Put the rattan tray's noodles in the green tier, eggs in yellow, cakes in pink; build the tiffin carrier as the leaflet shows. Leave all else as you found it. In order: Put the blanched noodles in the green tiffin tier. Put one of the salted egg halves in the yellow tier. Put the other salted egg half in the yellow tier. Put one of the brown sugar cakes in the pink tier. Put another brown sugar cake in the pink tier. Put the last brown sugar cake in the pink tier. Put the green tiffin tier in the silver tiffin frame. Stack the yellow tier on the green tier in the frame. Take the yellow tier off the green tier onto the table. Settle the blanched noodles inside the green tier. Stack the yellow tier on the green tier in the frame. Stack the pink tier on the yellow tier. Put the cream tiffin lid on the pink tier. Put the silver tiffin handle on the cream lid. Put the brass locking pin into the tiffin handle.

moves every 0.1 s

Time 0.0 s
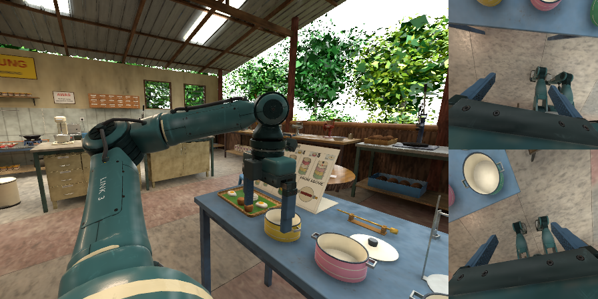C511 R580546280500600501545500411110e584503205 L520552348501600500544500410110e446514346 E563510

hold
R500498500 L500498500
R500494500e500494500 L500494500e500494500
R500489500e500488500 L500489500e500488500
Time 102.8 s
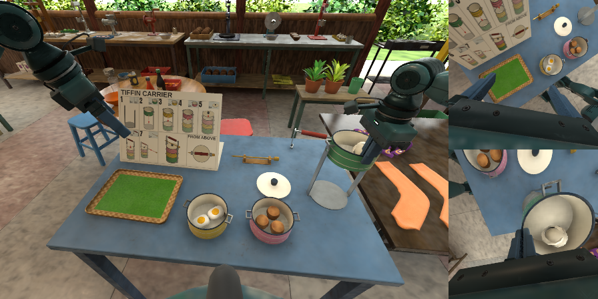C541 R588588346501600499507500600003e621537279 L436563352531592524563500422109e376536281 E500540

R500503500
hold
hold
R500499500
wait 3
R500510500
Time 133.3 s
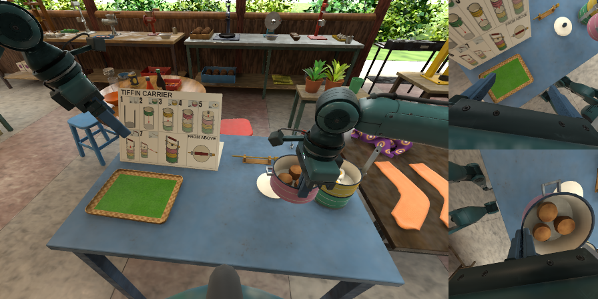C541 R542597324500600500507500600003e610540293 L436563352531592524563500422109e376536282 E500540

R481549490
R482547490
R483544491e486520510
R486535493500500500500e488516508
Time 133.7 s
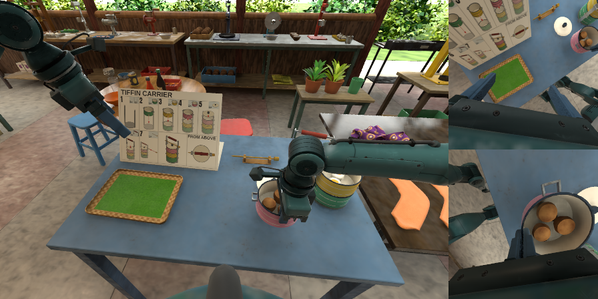C541 R533617320499600500508501600003e604550297 L436563352531592524563500422109e376536282 E500540

R491524495e492511505
R496512498
hold
hold
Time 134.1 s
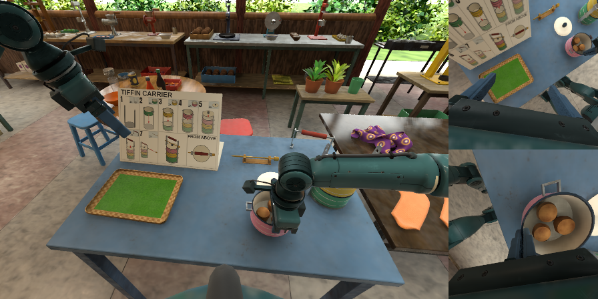C541 R531624319499600499508501600003e602553299 L436563352531592524563500422109e376536282 E500540

hold
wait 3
R499507500501501500500
R498514500501503501500
R498515499501503501500
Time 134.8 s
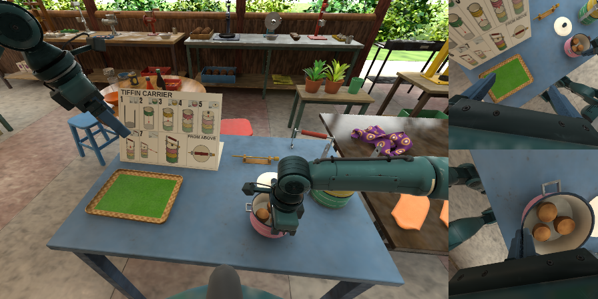C541 R531627319499600499509501600003e602555299 L436563352531592524563500422109e376536282 E500540

R499511500501502500500
R499508500501501500500
R500506500
R500503500
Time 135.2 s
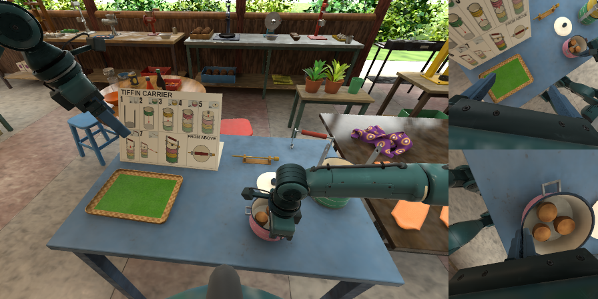C541 R530632319498600501511500599003e601557299 L436563352531592524563500422109e376536282 E500540

hold
hold
R501502500499500500522
hold
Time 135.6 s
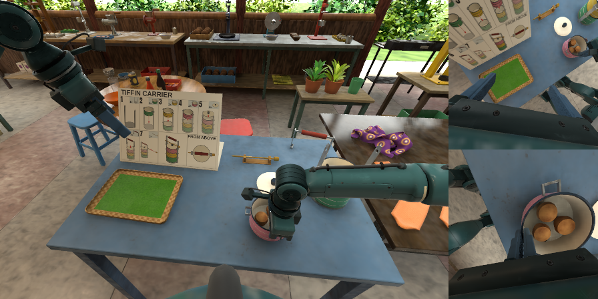C541 R530632319499600500511500599008e601557299 L436563352531592524563500422109e376536282 E500540

hold
hold
hold
hold
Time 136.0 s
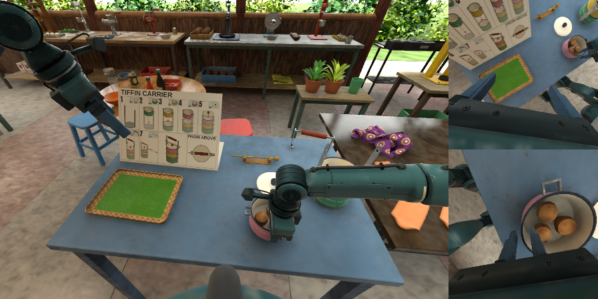C541 R530632319498600500511500599025e601557299 L436563352531592524563500422109e376536282 E500540

R500493500
R499482500
R505472503
R516465508
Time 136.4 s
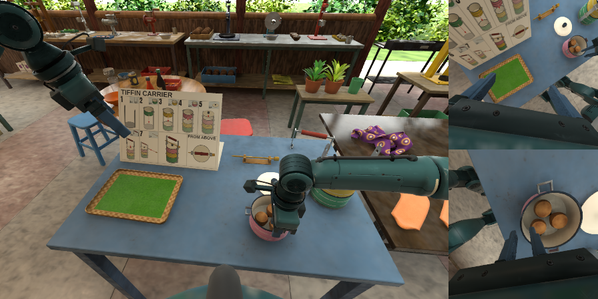C541 R532623320499600500511500599025e603554298 L436563352531592524563500422109e376536282 E500540

R528464513500499500500
R536468517500498500500
R540472519e521482480
R542474520500499499500e521483479
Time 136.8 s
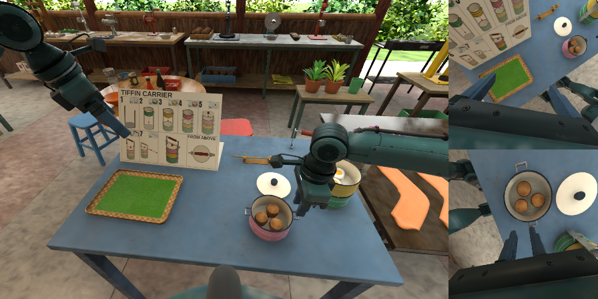C541 R548610327498600500509500600025e612547291 L436563352531592524563500422109e376537282 E500540

R543477520500498499503e518486480
R545481521
R547486522500499499500
R548492522500499499500
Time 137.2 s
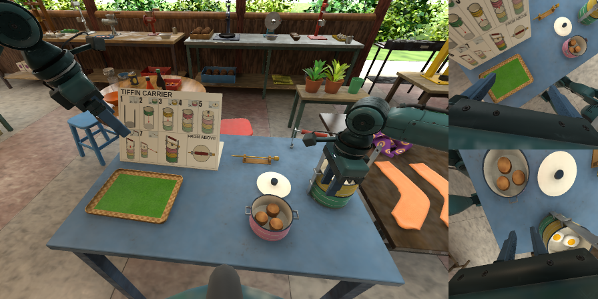C541 R567602336499600500507500600028e619542283 L436562352531592524563500422109e376536282 E500540

R548496522500498499500
R546499521
R539503518
R527506512501499499500
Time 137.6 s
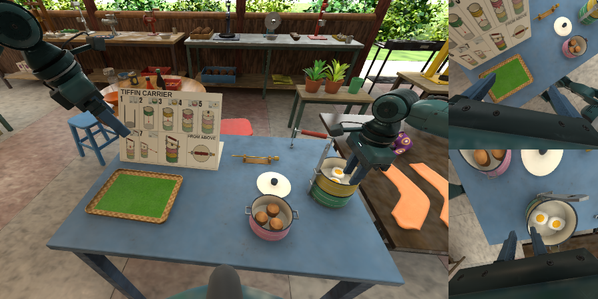C541 R585602345499600500505500600028e621542279 L436562352531592524563500422109e376536282 E500540

R515506507
hold
R501501501500500500500
hold
hold
